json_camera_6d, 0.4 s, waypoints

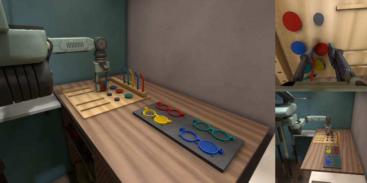R -212 -30 859, -3 93 37, -81 19 -55, 45. Base. Camera 1135, 3 -93 -37
{"arm": {"position": [-0.212, -0.030, 0.859], "rotation": [0.580, 0.321, -0.748, -0.814, 0.191, -0.549], "gripper": 0.045}, "base": [0.000, 0.000, 0.000]}

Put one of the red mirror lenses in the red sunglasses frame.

{"arm": {"position": [-0.211, -0.032, 0.859], "rotation": [0.580, 0.333, -0.744, -0.814, 0.191, -0.549], "gripper": 0.040}, "base": [0.000, 0.000, 0.000]}
